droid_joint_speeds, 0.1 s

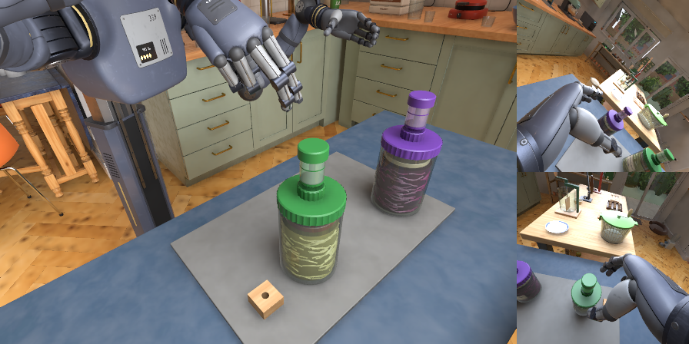R joints 109 56 -90 118 66 -84 105, 554 -209 350, 24 32 -92, 82 -57 2, 74, tips 15 2 125, 24 91 125, 6 92 125, -10 41 66, -21 39 60. L joints 19 20 23 120 64 -74 59, 544 260 330, 37 -91 -19, -93 -38 2, 96, tips 15 12 123, 21 -106 124, 4 -106 125, -13 -107 122, -28 -104 102. Torso joints 699. Base. Camera 737 -572 498, -42 70 -58, 88 47 -6

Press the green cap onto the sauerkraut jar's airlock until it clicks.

[0.00, 0.37, 0.18, 0.65, -0.20, -0.08, 0.84, 0.22, 0.000, 0.000, 0.000, 0.000, 0.000, 0.000, 0.000, 0.000, 0.000, 0.000, 0.000, 0.000, 0.000, 0.000, 0.000, 0.01, 0.00, -0.01, 0.00, -0.01, 0.00, 0.01, 0.00, 0.000, 0.000, 0.000, 0.000, 0.000, 0.000, 0.000, 0.000, 0.000, 0.000, 0.000, 0.000, 0.000, 0.000, 0.000, -0.002, 0.000, 0.000, 0.00]
